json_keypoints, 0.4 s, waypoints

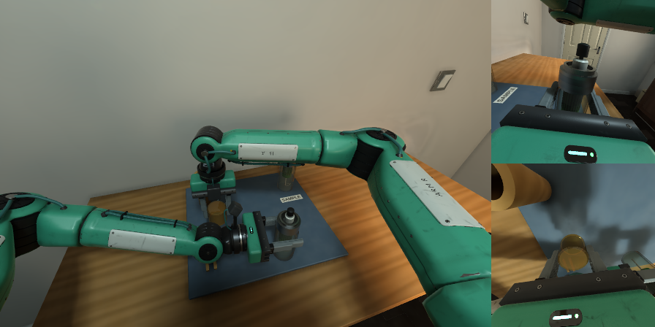R 522 2 87, -12 0 -99, 0 -100 0, 53. L 415 -182 102, -1 -100 -2, -100 1 -1, 57. Camera 142 -15 532, 79 -14 -60, -17 -99 0
{"right": {"points": [536.3, 2.2, 205.8, 521.8, 38.3, 86.6, 521.8, -34.7, 86.8]}, "left": {"points": [416.6, -61.9, 104.1, 377.0, -181.5, 101.4, 453.7, -182.3, 101.9]}}

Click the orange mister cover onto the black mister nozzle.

{"right": {"points": [542.9, -37.9, 293.4, 528.4, -6.9, 174.2, 528.4, -69.9, 174.4]}, "left": {"points": [416.6, -61.8, 104.4, 381.0, -181.4, 101.6, 449.7, -182.1, 102.0]}}
